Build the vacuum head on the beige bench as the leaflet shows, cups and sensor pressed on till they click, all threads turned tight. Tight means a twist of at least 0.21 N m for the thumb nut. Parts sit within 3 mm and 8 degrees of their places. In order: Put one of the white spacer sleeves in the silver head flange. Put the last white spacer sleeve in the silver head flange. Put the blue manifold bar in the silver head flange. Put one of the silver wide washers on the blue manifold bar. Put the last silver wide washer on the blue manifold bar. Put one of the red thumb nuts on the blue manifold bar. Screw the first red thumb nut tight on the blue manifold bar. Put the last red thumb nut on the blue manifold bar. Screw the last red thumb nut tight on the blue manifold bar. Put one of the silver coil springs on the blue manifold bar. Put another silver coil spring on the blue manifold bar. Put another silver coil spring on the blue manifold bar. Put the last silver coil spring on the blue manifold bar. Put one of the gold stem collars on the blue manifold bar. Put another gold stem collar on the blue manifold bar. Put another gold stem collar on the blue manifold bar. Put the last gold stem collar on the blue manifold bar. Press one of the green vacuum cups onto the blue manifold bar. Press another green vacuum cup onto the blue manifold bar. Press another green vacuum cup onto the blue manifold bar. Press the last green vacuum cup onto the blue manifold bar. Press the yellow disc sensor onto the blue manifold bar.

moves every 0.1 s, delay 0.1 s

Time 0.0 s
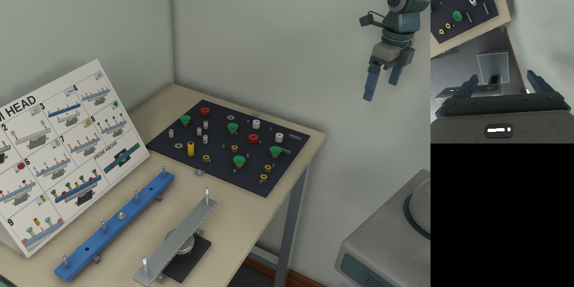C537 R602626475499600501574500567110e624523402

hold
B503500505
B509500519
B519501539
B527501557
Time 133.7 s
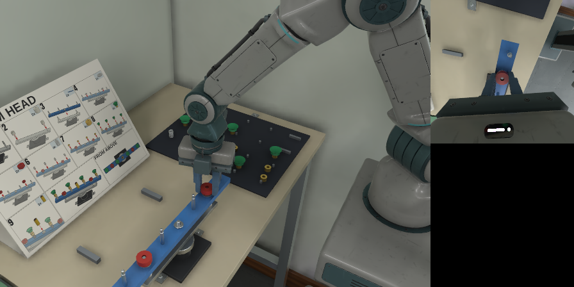C537 R496659418500600500594500466027e553539394

R500499501501559501500
R500499501502551501500e498508477
R500499501502540501500
R500499501502523501500
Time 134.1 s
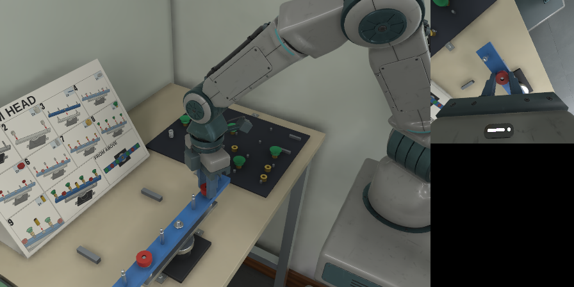C537 R496659418501600500545500411027e552542386

R500499501501509501500
R500499501501502501500
hold
hold
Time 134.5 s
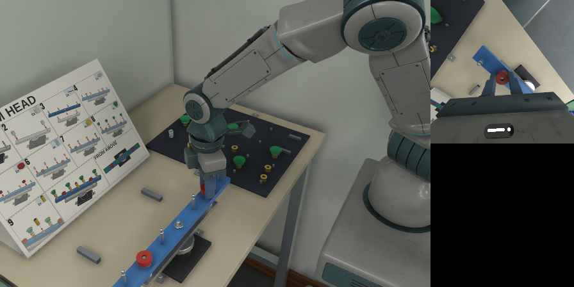C537 R496659418501600500532500405027e551543383

R500499501501486501511
R500499501501470501500
R500499501501455500500
R500500500500446499500
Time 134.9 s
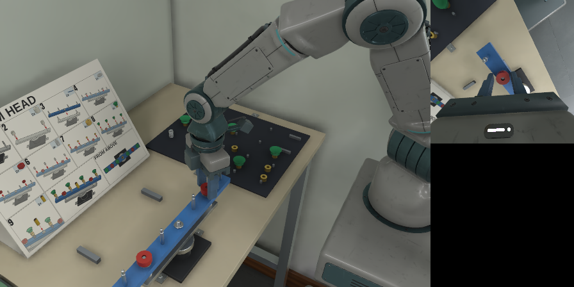C537 R496659418500600501555501416038e552542385

R500500500500441499500
R500500500499440499500
R500500500499440499500
R500500500500440499500
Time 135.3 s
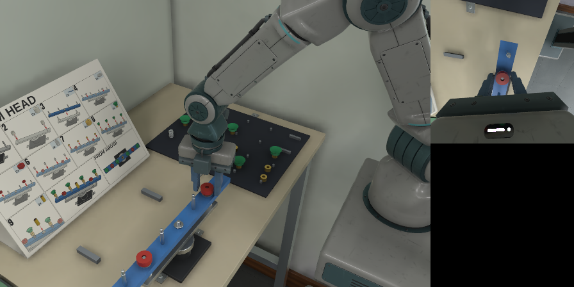C537 R496659418500600501598500482038e553539394

R500500500500440499500e502497515
R501500499499440499500
R500500500499440499500
R500500501500440499500
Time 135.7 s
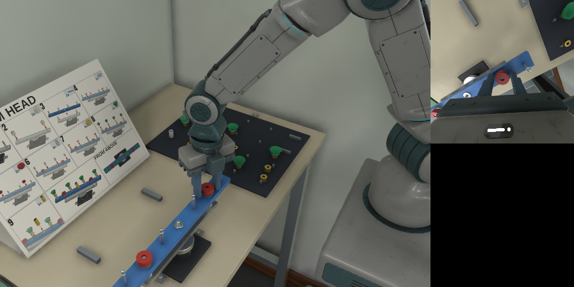C537 R496659418500600501579500561038e554537401

R500500500500440499500
R500500499499440499500
R500500500499440499500
R500500501500440499500
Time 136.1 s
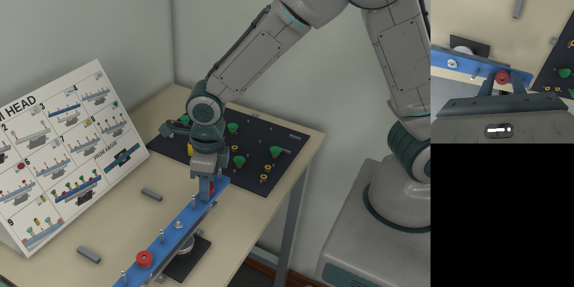C537 R496659418500600501509499600038e554536408

R500500500500440499500
R500500500499440499500e501500512
R500500500499440499500
R501500500500440499500
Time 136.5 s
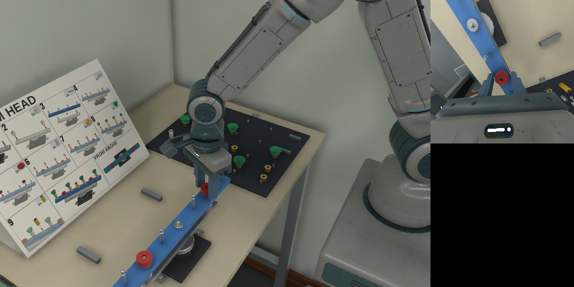C537 R496659418500600501432500573038e555536414

R500500500500440500500
R500500500499440499500
R500500500499440499500
R500500500500440499500
